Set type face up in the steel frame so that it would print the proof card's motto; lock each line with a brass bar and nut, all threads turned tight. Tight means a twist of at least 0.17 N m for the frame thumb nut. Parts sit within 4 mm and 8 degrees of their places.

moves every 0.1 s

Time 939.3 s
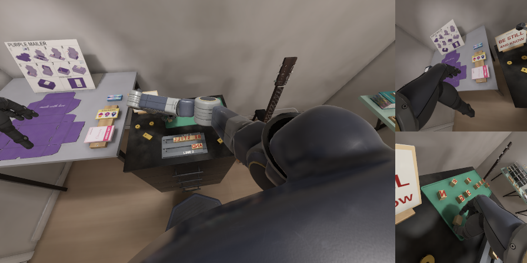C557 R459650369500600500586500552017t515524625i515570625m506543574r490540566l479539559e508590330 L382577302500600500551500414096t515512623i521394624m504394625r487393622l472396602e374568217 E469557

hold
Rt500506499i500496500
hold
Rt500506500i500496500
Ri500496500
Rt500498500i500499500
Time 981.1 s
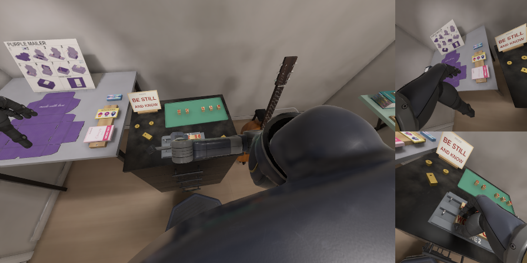C557 R472647321485599498487500599010t515529624i515564625m506544567r490541559l478540554e558616312 L382576302500600500551500414096t515512623i521394624m504394625r487393622l472396602e374568217 E469557

R502500499
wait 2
Rt500503499i500497499
Rt501500500i500499500
Rt500498500i500501500
Rt500497500i500503500
Rt500496500i500504500
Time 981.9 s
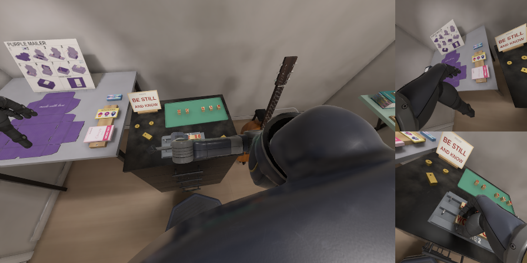C557 R472647321485599498487500599013t515527624i515566626m506544567r490541559l478540554e558616312 L382576302500600500551500414096t515512623i521394624m504394625r487393622l472396602e374568217 E469557

hold
Rm500500502r500500502l500500502
Rr500499504
R501496500m500501503r500499504
R501489500m500500502r500500504l500500502
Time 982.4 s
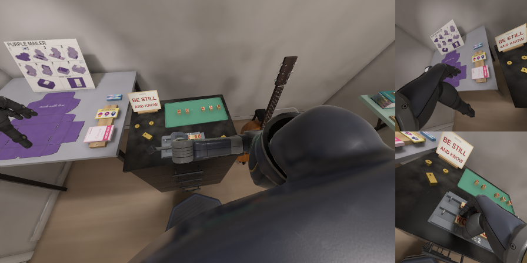C557 R472646321485599498487500599017t515525624i515570626m506544569r490540563l478540556e558616313 L382576302500600500551500414096t515512623i521394624m504394625r487393622l472396602e374568217 E469557

R501481499m500500502r500500502
R500474499m500500502r500500502l500500502
R500476499m500500502
R501483499m500500502r500500501
R501490500m500500502l501499502
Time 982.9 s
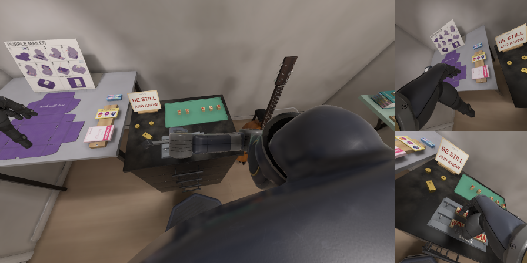C557 R472635320485599498487500599017t515525624i515570626m506544572r490540565l478540558e553616314 L382576302500600500551500414096t515512623i521394624m504394625r487393622l472396602e374568217 E469557

R501496500
Rm500500502e500498503
hold
hold
Rt500499500i500502500
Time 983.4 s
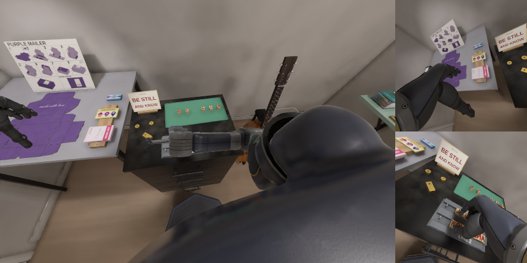C557 R472634321485599498487500599017t515525624i515570626m506544574r490540566l479539560e552615315 L382576302500600500551500414096t515512623i521394624m504394625r487393622l472396602e374568217 E469557

Rt500491501i501511501m499500511
Rt500478502i503523502m498511533
Rt500471500i504527500m498541547
Rt500472498i506522498m500555540
Ri506514496m502546518
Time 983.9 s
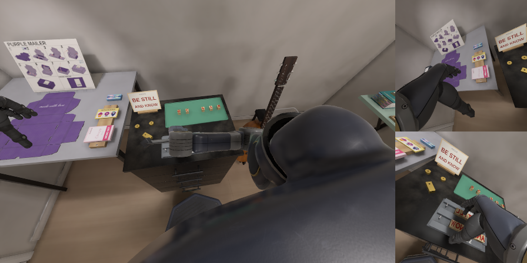C557 R472634321485599498487500599084t515494624i521599626m504587626r490540566l479539560e552615315 L382576302500600500551500414096t515512623i521394624m504394625r487393622l472396602e374568217 E469557

Rt500491498m502528503
Rm501513499
hold
hold
R497500502500493500500t500504501i500498500m500495500
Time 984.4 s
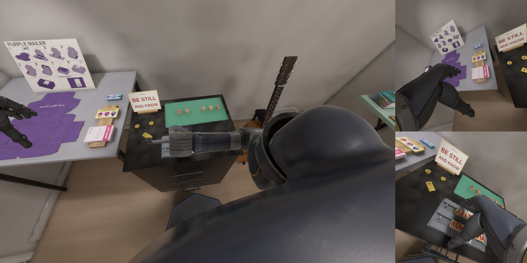C557 R472634321485599498485500599096t515488623i523602626m506606625r490540566l479539560e552615315 L382576302500600500551500414096t515512623i521394624m504394625r487393622l472396602e374568217 E469557

R492500504500485499500t500511501i500491500m500488500
R487502507500476499500t500513501m500488500
R482503509501469499500t500513500m500488500e517479517
R480503510501464499500t500512500i501494499m500488500
R479502510501462498500t500513500i500490500m500488500
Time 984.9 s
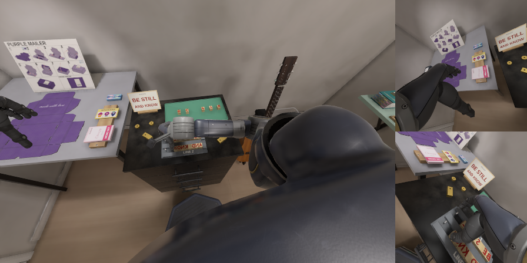C557 R463636325492599492436501577067t515506624i524590626m506587625r490540566l479539560e559606322 L382576302500600500551500414096t515512623i521394624m504394625r487393622l472396602e374568217 E469557

R479502511502462499500t500514500i500489500m500488500
R478502510502461500500t500511500i500489500m500488500
R478503510502461500500t500509500i500489500m500490500
R478503510502461500500t500502500i500495500m500495500
R478502511502462501500t500502500i500494500m500497500
